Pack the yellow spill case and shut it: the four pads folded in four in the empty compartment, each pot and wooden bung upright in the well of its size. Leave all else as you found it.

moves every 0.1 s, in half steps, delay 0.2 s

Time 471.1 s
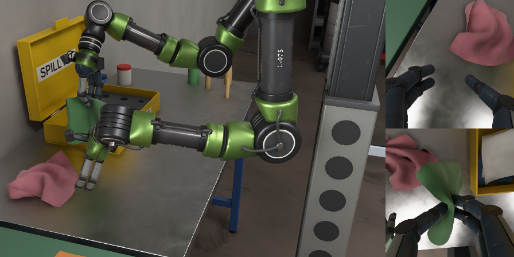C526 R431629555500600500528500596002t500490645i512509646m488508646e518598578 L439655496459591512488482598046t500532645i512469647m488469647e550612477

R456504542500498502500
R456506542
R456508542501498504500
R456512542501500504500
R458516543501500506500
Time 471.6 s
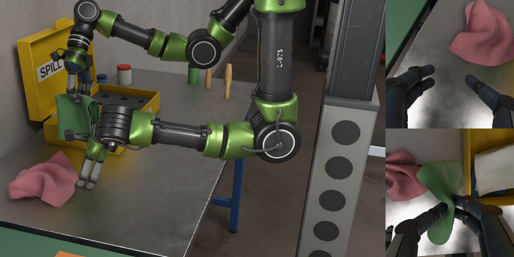C526 R421630563499600501527500596002t500490645i512509646m488508646e510593582 L439655496460591512488482598046t500532645i512469647m488469647e550612477

R465518546
R482518551500500502500
R497516556500500500500
R510516559499500496500
R515516562
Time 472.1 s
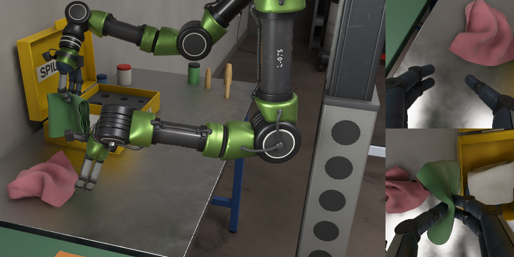C526 R413634573497600501527500596002t500490645i512509646m488508646e506589586 L439655496460591512488482598046t500532645i512469647m488469647e550612477

R517518562
R518518559
R518520558
R518522558
R518524558
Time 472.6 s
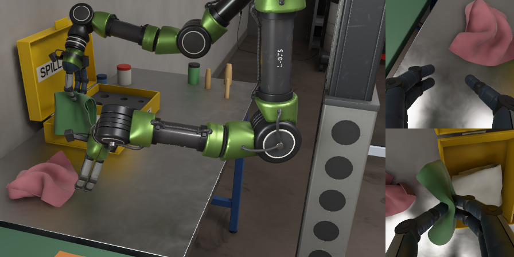C526 R416638585499600501527500596002t500490645i512509646m488508646e507590591 L439655496460591512488482598046t500532645i512469647m488469647e550612477

R520526557
R520526555
R520528555
R517530554
R517532554
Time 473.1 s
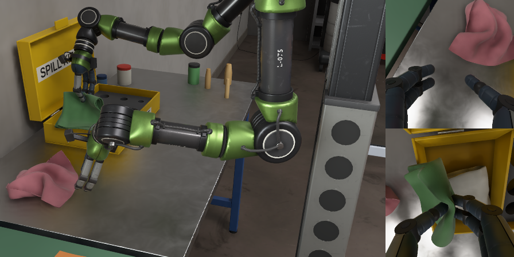C526 R420643597499600500527500596002t500490645i512509646m488508646e510592596 L439655496460591512488482598046t500532645i512469647m488469647e550612477

R515534552
R516538548
R514540546
R515544542
R511550532
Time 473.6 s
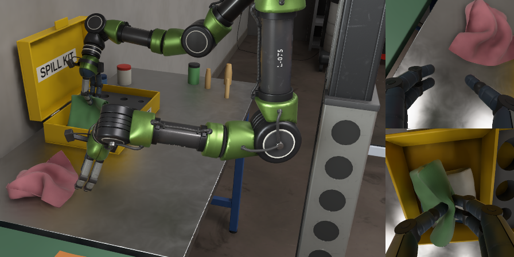C526 R423651608499600500527500596002t500490645i512509646m488508646e511592600 L439655496459591512488482598046t500532645i512469647m488469647e550612477

R508554519
R504550507
R502540500
R502524498
hold
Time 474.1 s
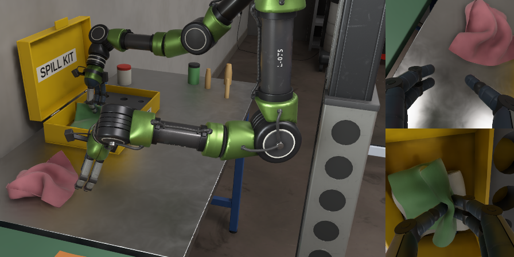C526 R424661613499600500527500596002t500490645i512509646m488508646e510590602 L439655496459591512488482598046t500532645i512469647m488469647e550612477

hold
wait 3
R502498502t500522488i500484493m500484492
R503498504t500508495i500496497m500496497
R503498505t500492500i500509500m500510500
R505498505t500486500i500514500m500514500
